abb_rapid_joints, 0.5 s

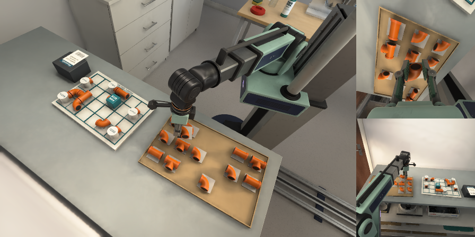R joints -55 98 73 74 0 -98 46, 394 492 132, 0 0 -100, 16 -99 0, 30. Torso joints 610. Base. Camera 361 837 711, 6 -56 -83, -96 -25 10
MoveAbsJ [-54.9,97.5,73.0,73.6,0.2,-97.7,45.7], vmax, fine, tool0;
g_MoveTo 30.1;
Set_torso [610.3];
Set_base [0.0,0.0,0.0];

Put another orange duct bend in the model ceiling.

MoveAbsJ [-43.6,97.5,105.0,105.5,0.2,-97.5,12.9], vmax, fine, tool0;
g_MoveTo 18.2;
Set_base [-0.2,0.1,0.0];
